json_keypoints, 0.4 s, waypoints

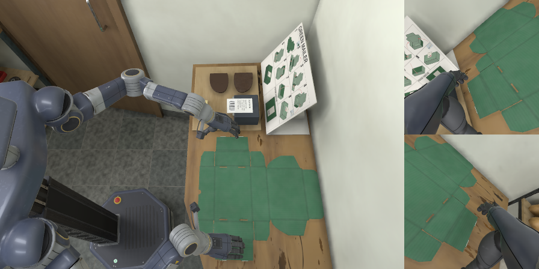R 547 -229 972, -13 1 -99, 99 -11 -13, 96, tips 16 -32 110, 21 127 109, 4 128 109, -13 128 107, -30 122 87. L 611 186 980, -13 2 -99, -99 11 13, 96, tips 15 27 115, 21 -119 116, 4 -119 117, -13 -119 115, -28 -113 96. Base. Camera 564 -340 2022, -2 46 -89, 99 -11 -8
{"right": {"points": [562.6, -229.8, 1091.1, 490.2, -222.1, 979.5, 604.5, -235.0, 964.7], "thumb": [15.5, -31.8, 110.0], "index": [21.0, 127.1, 108.8], "middle": [3.8, 128.0, 109.4], "ring": [-12.6, 127.8, 107.4], "little": [-29.9, 122.4, 86.7]}, "left": {"points": [626.1, 184.1, 1098.9, 553.6, 192.3, 987.3, 668.0, 179.8, 972.4], "thumb": [15.0, 26.6, 114.6], "index": [20.9, -119.5, 115.7], "middle": [3.9, -119.3, 117.5], "ring": [-12.5, -118.9, 114.6], "little": [-27.6, -113.1, 95.9]}, "base": [0.0, 0.0, 0.000]}

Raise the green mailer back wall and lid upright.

{"right": {"points": [615.0, -238.3, 1039.7, 541.5, -228.6, 929.0, 655.3, -244.5, 912.8], "thumb": [15.5, -25.1, 114.1], "index": [21.0, 123.2, 111.5], "middle": [3.8, 126.3, 111.3], "ring": [-12.6, 125.3, 109.9], "little": [-29.0, 120.9, 89.0]}, "left": {"points": [694.0, 172.6, 1048.5, 620.9, 183.3, 937.6, 734.6, 166.8, 921.7], "thumb": [14.9, 16.5, 120.7], "index": [20.8, -110.2, 121.8], "middle": [4.0, -109.8, 123.1], "ring": [-12.5, -109.2, 120.2], "little": [-28.0, -105.9, 101.1]}}
